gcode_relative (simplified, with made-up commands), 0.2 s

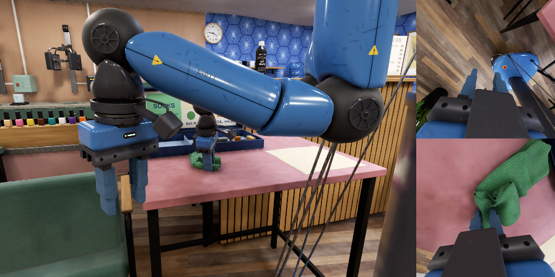R 432 -92 17, 4 -22 -98, 19 -96 22, 20. L 336 365 132, 8 -2 -100, -24 -97 0, 38. Base. Camera 67 591 309, 46 -85 -25, -88 -47 0

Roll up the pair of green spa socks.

T1 G91 G1 X0.7 Y-6.0 Z-1.5 A0.0 B0.0 C0.0 S0.6
